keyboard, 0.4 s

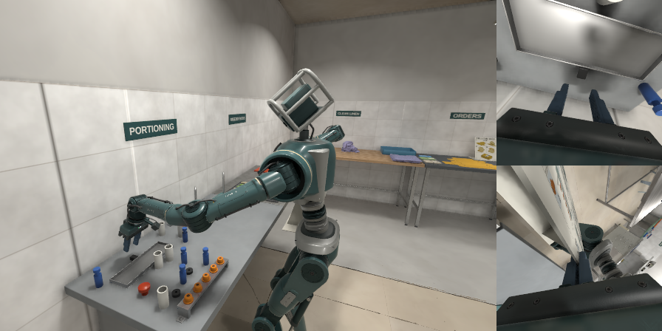R 317 451 1369, 13 68 -72, 80 -50 -33, 2. L -483 570 860, -30 95 10, -32 0 -95, 40. Base. Camera 638, 0 25 97, 100 -1 0

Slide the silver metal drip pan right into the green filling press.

R> x2 L> d4 f10 s2 k1 l1
